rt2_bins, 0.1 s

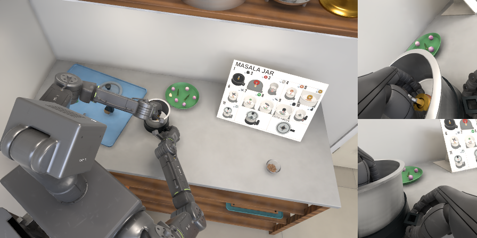R 524 131 24, 18 68 -71, 97 -25 0, 16, tips 12 23 104, 20 52 106, 5 52 105, -8 36 47, -18 35 43. L 542 207 53, 0 0 -100, -94 -33 0, 25, tips 12 -17 104, 20 -54 105, 6 -54 105, -8 -34 52, -18 -33 47. Base. Camera 43 -269 1082, 45 31 -83, 62 -78 5

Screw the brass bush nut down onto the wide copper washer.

0 128 128 128 128 128 128 251 128 128 128 128 128 128 128 128 128 128 128 128 128 128 128 128 128 128 128 129 82 224 128 128 128 128 128 128 128 128 128 128 128 128 127 128 127 128 128 128
